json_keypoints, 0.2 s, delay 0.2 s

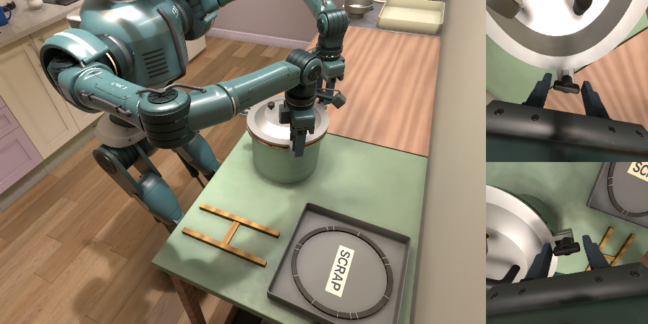R 503 -42 950, 0 -1 -100, 51 -86 1, 52. L 502 194 952, 0 1 -100, -67 74 1, 51. Base. Camera 671 -633 1486, -34 63 -70, 90 44 -5
{"right": {"points": [502.3, -40.9, 1069.9, 484.6, -10.8, 949.6, 521.0, -72.4, 950.1]}, "left": {"points": [502.0, 193.4, 1072.0, 478.2, 220.6, 952.2, 525.7, 168.1, 951.8]}, "base": [0.0, 0.0, 0.000]}

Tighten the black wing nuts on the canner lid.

{"right": {"points": [502.4, -40.9, 1069.9, 490.7, -20.7, 949.7, 515.0, -62.7, 950.1]}, "left": {"points": [502.8, 193.8, 1070.8, 485.9, 212.6, 951.0, 518.8, 176.5, 950.6]}, "base": [0.0, -0.1, 0.000]}
